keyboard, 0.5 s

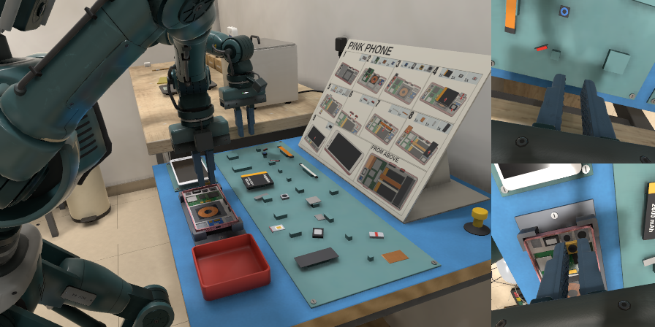R -110 331 696, 1 100 0, 95 -1 32, 11. L -26 317 937, 1 100 0, -94 1 -33, 18. Base. Camera 376, -3 40 92, 100 9 0

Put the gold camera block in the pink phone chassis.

R> a6 f7 x3
